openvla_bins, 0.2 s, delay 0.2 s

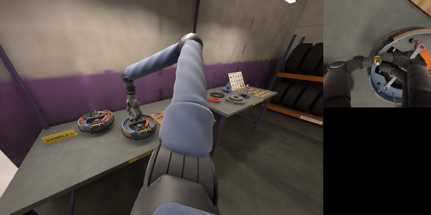R -231 80 915, 0 89 46, 82 26 -50, 13, tips 0 -18 158, 15 17 160, -15 17 160. Base. Head -76 27. Camera 577, 0 -89 -46

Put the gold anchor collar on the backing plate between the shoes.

128 129 128 128 128 128 0 128 128 128 128 128 128 128 128 128 128 128 128 128 128
